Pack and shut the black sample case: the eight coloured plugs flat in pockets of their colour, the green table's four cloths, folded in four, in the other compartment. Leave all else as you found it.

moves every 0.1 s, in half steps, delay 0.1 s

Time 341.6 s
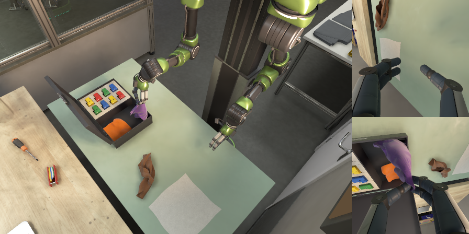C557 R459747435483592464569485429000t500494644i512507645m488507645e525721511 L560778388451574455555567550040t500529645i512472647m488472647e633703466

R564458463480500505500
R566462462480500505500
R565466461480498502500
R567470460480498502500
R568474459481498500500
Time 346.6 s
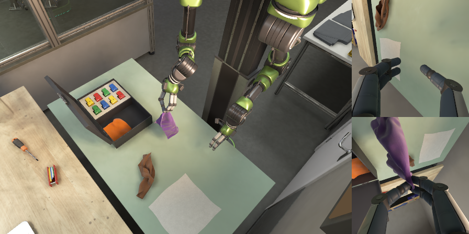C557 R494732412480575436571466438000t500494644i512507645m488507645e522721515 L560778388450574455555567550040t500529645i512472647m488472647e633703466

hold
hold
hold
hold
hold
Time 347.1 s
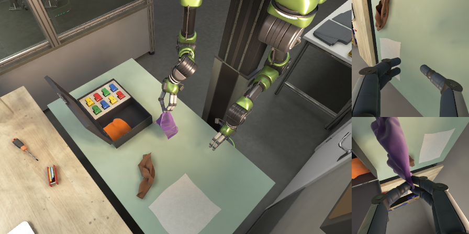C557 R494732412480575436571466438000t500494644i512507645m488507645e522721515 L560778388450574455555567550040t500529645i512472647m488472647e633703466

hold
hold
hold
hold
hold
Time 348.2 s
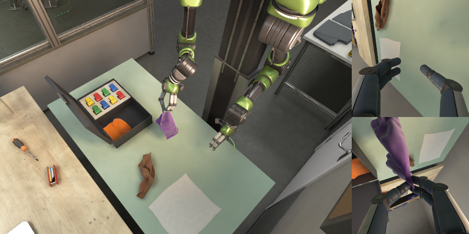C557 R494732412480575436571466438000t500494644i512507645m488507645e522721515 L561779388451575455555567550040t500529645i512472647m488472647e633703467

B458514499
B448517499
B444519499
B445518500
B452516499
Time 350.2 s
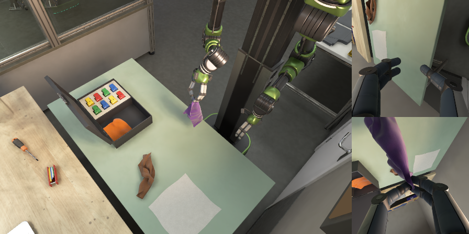C557 R530732429480574436571467438000t500494644i512507645m488507645e559721532 L597778404450574455555567550040t500529645i512472647m488472647e670703483

hold
hold
hold
hold
hold
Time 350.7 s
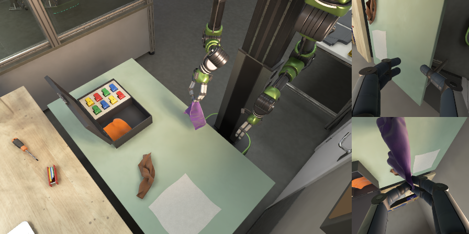C557 R530732429480574436571467438000t500494644i512507645m488507645e559721532 L597778404450574455555567550040t500529645i512472647m488472647e670703483

hold
hold
hold
hold
hold
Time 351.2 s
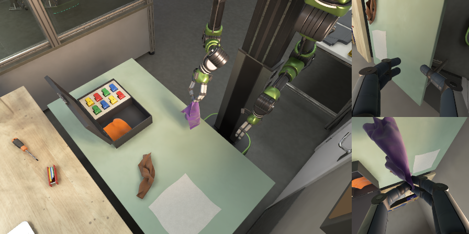C557 R530732429480574436571467438000t500494644i512507645m488507645e559721532 L597778404450574455555567550040t500529645i512472647m488472647e670703483

hold
hold
hold
hold
hold
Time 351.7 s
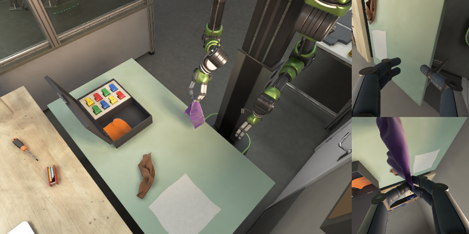C557 R530732429480574436571467438000t500494644i512507645m488507645e559721532 L597778404450574455555567550040t500529645i512472647m488472647e670703483

hold
hold
hold
hold
hold
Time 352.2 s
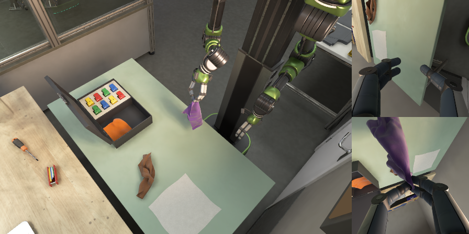C557 R530732429480574436571467438000t500494644i512507645m488507645e559721532 L597778404450574455555567550040t500529645i512472647m488472647e670703483

hold
hold
hold
hold
hold
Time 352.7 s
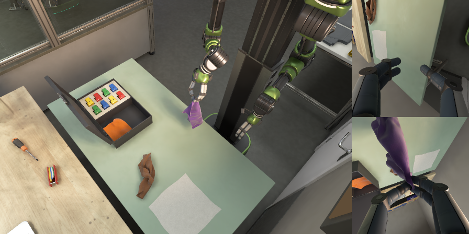C557 R530732429480574436571467438000t500494644i512507645m488507645e559721532 L597778404450574455555567550040t500529645i512472647m488472647e670703483

hold
hold
hold
hold
hold
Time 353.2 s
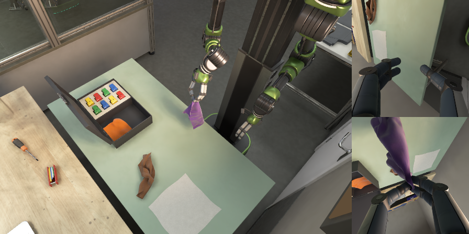C557 R530732429480574436571467438000t500494644i512507645m488507645e559721532 L597778404450574455555567550040t500529645i512472647m488472647e670703483

hold
hold
hold
hold
hold
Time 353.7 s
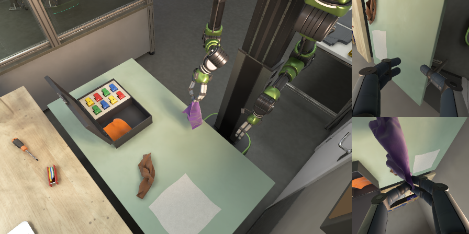C557 R530732429480574436571467438000t500494644i512507645m488507645e559721532 L597778404450574455555567550040t500529645i512472647m488472647e670703483

hold
hold
hold
hold
hold
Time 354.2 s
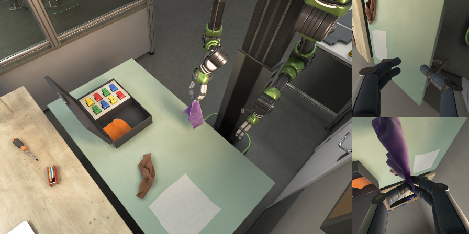C557 R530732429480574436571467438000t500494644i512507645m488507645e559721532 L597778404450574455555567550040t500529645i512472647m488472647e670703483

R496498498502494503500 L491498496504498502500t500505500i500495500m500495500
R492498495505488509500 L479496492506496506500t500510500i500490500m500490500
R485498490509478515500 L460494484511492510500
R478498487512472521500 L450492479513490511500
R475496485513468522500 L441492475515488514500
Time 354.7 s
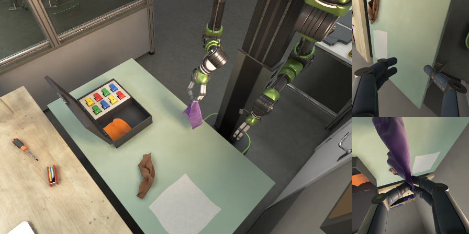C557 R528732428481576437579474444000t500494644i512507645m488507645e559721531 L592778402449574457551567555058t500538645i512463647m488463647e667706480

R474496483514466524500 L439492476517488516500
R474496483514464524500 L438492479517488516500
R474496483516464526500 L439492481518488515500
R476496484516464526500 L441490484518488515500
R476494484514464527500 L444492485518488515500
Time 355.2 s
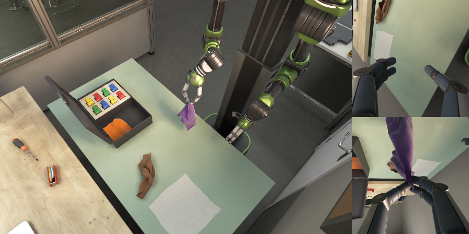C557 R523731424483579441593494464000t500494644i512507645m488507645e559721529 L579776398445574461539564567060t500539645i512462647m488463647e660712471

R476494484513464525500 L446492488517488516500
R476494484513464525500 L447492490518488517500
R476496484514464524500 L448492492519488516500
R475496485514464524500 L450494495524488516500
R475496485514464524500 L451494497527488514500
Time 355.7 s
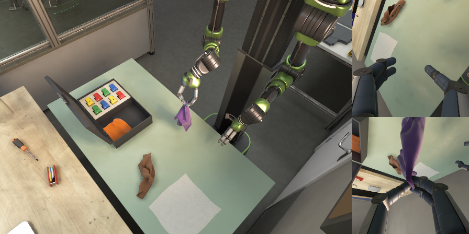C557 R519731421484582445599511487000t500494644i512507645m488507645e559721528 L569775396441573465527559576060t500539645i512462647m488463647e656715466

R475494485514464524500 L452494498532488514500
R476494484513462522500 L452492498532488514500
R476494484513462522500 L452494498533490513500
R476494484515462521500 L453494500534490514500
R476494484515462521500 L456494501534490514500
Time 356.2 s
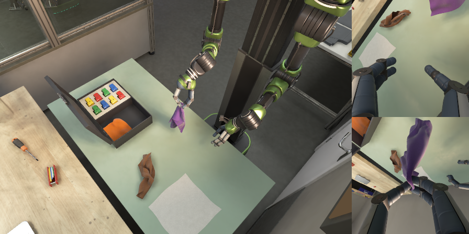C557 R513730418484585449595526515000t500494644i512507645m488507645e559721525 L559774396437574476515542589060t500539645i512462647m488463647e649718459

R475494485515462521500 L457494503533488515500
R476494487513462522500 L457494503532488514500
R477494486513462522500 L457494507532488514500
R477494486513462522500 L459494509533488513500
R476496484515462521500 L460496510533488513500
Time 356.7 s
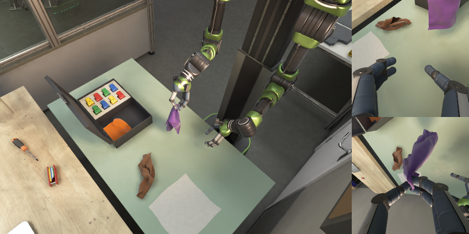C557 R508729414484588455581538545000t500494644i512507645m488507645e558721521 L549773397431571488503519598060t500539645i512462647m488463647e642720452

R475496485514462520500 L461496509532490514500
R480494486512468516500 L468498510528492511500
R485494490508474514500 L476498510522494510500
R492496495505484509500 L486498508
hold
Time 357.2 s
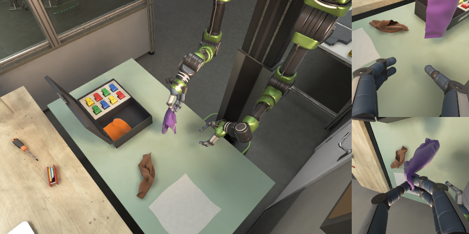C557 R504729411483590459566541563000t500494644i512507645m488507645e556721518 L543773398427568497497501600060t500539645i512462647m488463647e639721448

L499498503501498502500
hold
hold
hold
hold
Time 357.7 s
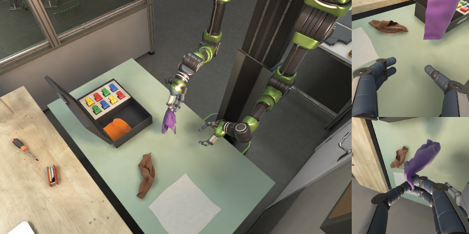C557 R503729411483590459564541565000t500494644i512507645m488507645e556721517 L542772399426567497496500600060t500539645i512462647m488463647e639721448

hold
R503498505
hold
hold
hold
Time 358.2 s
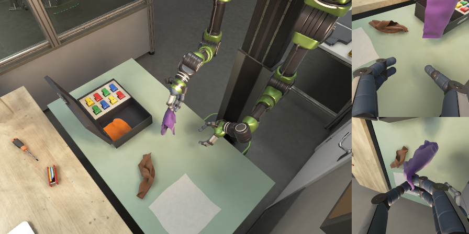C557 R504728412483590459564541565000t500494644i512507645m488507645e556721518 L542772399426567497496500600060t500539645i512462647m488463647e639721448

hold
hold
hold
hold
hold
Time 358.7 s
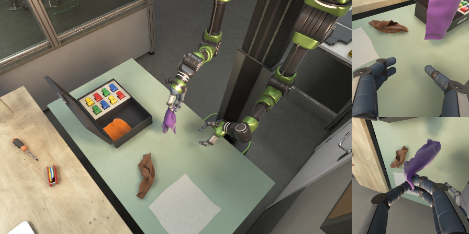C557 R504729412483590459564541565000t500494644i512507645m488507645e556721518 L542772399426567497496500600060t500539645i512462647m488463647e639721448

hold
hold
hold
hold
hold
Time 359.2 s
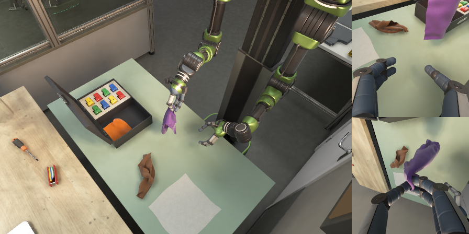C557 R504728412483590459564541565000t500494644i512507645m488507645e556721518 L542772399426567497496500600060t500539645i512462647m488463647e639721448

hold
hold
hold
hold
hold
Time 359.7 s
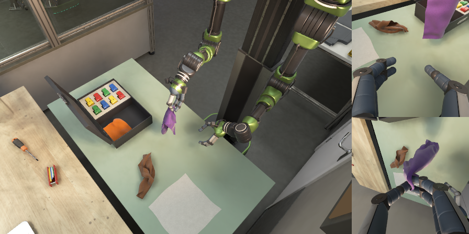C557 R504728412483590459564541565000t500494644i512507645m488507645e556721518 L542772399426567497496500600060t500539645i512462647m488463647e639721448

hold
hold
hold
hold
hold
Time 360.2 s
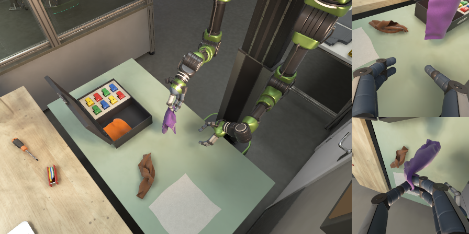C557 R504728412483590459564541565000t500494644i512507645m488507645e556721518 L542772399426567497496500600060t500539645i512462647m488463647e639721448

hold
hold
hold
hold
hold
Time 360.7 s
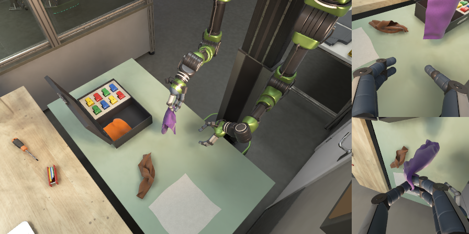C557 R504728412483590459564541565000t500494644i512507645m488507645e556721518 L542772399426567497496500600060t500539645i512462647m488463647e639721448

hold
hold
hold
hold
hold
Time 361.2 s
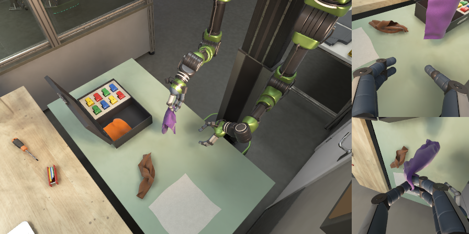C557 R504728412483590459564541565000t500494644i512507645m488507645e556721518 L542772399426567497496500600060t500539645i512462647m488463647e639721448

hold
hold
L497498499508498498500t500495500i500505500m500504500
L495498496515494493500t500497500i500502500m500503500
L491500489524490490500i500503500m500503500
L487500487533486485500t500498500i500502500m500502500
